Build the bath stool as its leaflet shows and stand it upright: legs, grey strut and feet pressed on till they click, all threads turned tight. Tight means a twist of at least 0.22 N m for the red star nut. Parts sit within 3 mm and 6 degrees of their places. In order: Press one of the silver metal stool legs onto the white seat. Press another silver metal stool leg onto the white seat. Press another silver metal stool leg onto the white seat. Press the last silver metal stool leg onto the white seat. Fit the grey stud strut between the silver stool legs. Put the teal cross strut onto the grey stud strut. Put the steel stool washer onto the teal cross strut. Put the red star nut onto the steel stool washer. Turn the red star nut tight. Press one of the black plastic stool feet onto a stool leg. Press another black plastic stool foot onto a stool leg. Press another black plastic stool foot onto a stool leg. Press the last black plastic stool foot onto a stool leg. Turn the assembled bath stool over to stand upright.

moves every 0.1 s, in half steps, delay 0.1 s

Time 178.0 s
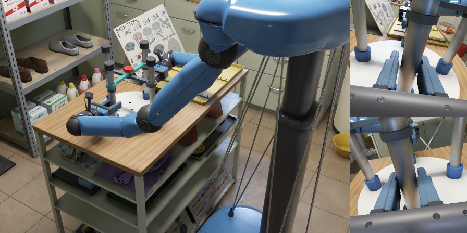C534 R464734662447510416415500553027e548701658 L438734622553510584585500447027e478702547

hold
hold
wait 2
R500490498 L500490500
R500480498 L502480500
R500464498503502504500 L502464500503500504500
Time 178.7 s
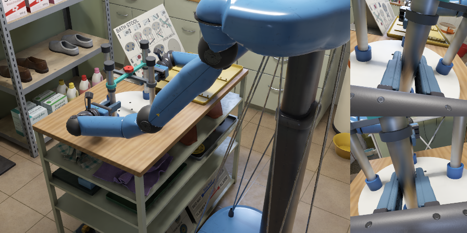C534 R464733662447511416415500553025e549701658 L438733622553511584585499447025e479703546

R500454498505500509500 L504454499505502509500
R500446498508500515500 L504446499510502515500
R500444498513500522500 L502444500515500522500
R500444498518500530500 L502444500521500529500
R500446498522500537500 L502444500522502535500
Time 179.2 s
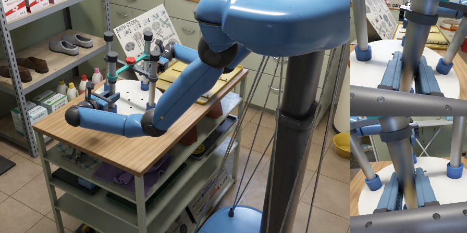C534 R464721662446511417416484552025e552704655 L438722622551510585584516448025e482706545

R500450498523500539500 L502450500525502539500
R500454498527502544500 L502454500529500542500
R500460498529502546500 L502462500529500542500
R500468498527500546500 L504466500529500544500
R500472498527500544500 L504472502529500544500
